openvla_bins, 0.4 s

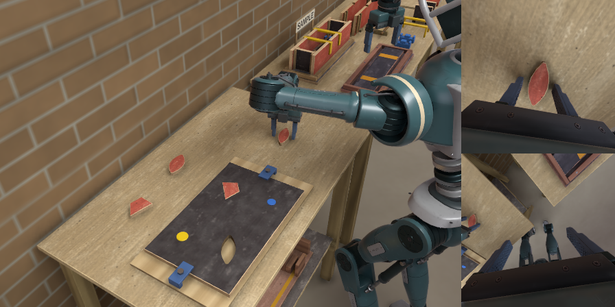R 506 -366 1489, 3 79 62, 88 -31 35, 110. L 187 -69 1554, 2 78 62, 95 17 -25, 59. Base. Camera 1790, -3 -79 -62

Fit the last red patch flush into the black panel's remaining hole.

128 128 128 128 128 128 255 128 128 128 128 128 128 38 128 128 128
